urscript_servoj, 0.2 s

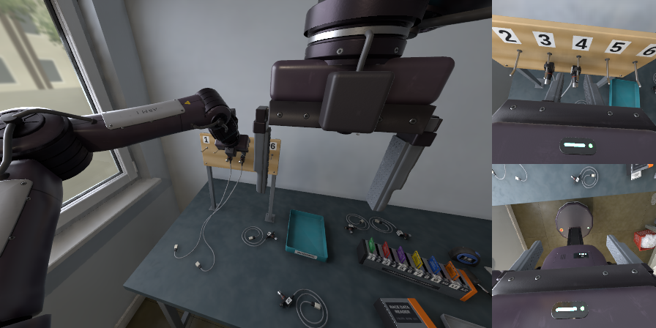R joints 170 10 -136 89 83 104 -53, 307 -17 586, -1 0 -100, 0 -100 0, 110. L joints 125 34 -113 81 -60 -4 -42, 715 197 424, 72 0 -70, 0 -100 0, 34. Torso joints 759. Base. Camera 144 23 697, 85 22 -48, 25 -97 0
servoj([2.9709, 0.1827, -2.3667, 1.5498, 1.4540, 1.8231, -0.9299]) # right
rq_move(0) # right
servoj([2.1888, 0.5893, -1.9788, 1.4126, -1.0441, -0.0749, -0.7340]) # left
rq_move(177) # left
set_torso([0.759])
set_base([0.000, 0.000, 0.0000])

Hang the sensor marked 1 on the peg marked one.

servoj([2.9672, 0.1808, -2.3667, 1.5456, 1.4530, 1.8241, -0.9323]) # right
servoj([2.2027, 0.6580, -1.9852, 1.4230, -1.0425, -0.0532, -0.7928]) # left
set_base([0.000, 0.000, -0.0003])
